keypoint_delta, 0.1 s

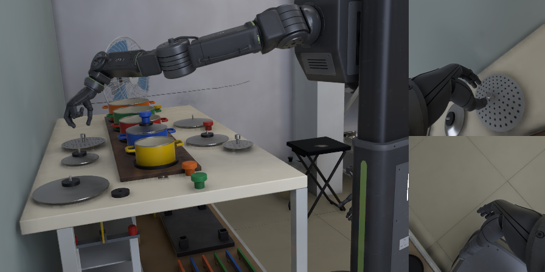R 533 736 1570, -76 64 -15, 53 73 43, 81, tips 13 -10 103, 18 89 104, 3 90 105, -11 90 102, -24 88 86. L -409 248 1283, 0 100 -1, 93 0 36, 32, tips 13 -17 104, 20 -62 105, 5 -62 105, -9 -34 55, -18 -33 50. Base. Camera 1177, -1 24 97, 100 6 0

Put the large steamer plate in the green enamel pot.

R500500500i500500500r500500500 L500507505502501501494500498t500500500i500500500m500500500r500500500l500500500 B500500500
